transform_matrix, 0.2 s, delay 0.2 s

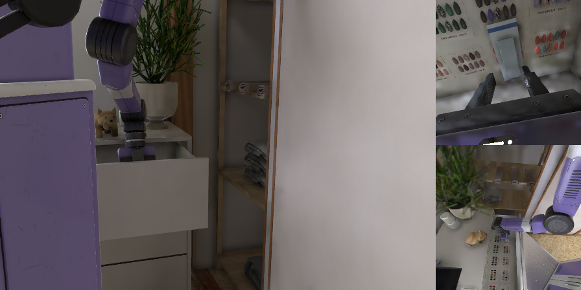R 372 118 79, -20 -20 -96, 71 -71 1, 54. Camera -631 -639 494, 88 43 -20, 44 -90 2
matrix: 0.681 0.706 -0.195 0.372 0.676 -0.708 -0.203 0.118 -0.281 0.006 -0.960 0.079; gripper: 0.054

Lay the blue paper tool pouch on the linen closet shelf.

matrix: 0.677 0.706 -0.210 0.379 0.674 -0.708 -0.211 0.116 -0.298 0.001 -0.955 0.070
